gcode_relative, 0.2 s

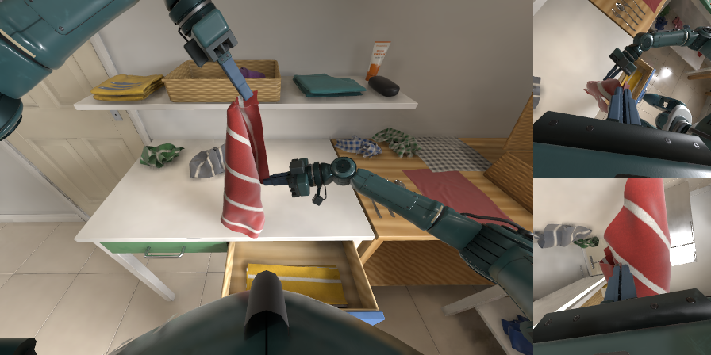R 514 -3 1017, 16 94 -31, -99 17 0, 2. L 497 42 1274, 1 -50 -86, -92 -34 19, 2. Base. Head 0 43. Camera 112 0 1404, 73 0 -68, 0 -100 0

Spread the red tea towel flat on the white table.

T1 G91 G1 X0.0 Y0.0 Z0.0 A0.0 B0.0 C0.0 S0.0
T2 G91 G1 X0.0 Y0.0 Z0.0 A0.0 B0.0 C0.0 S0.0
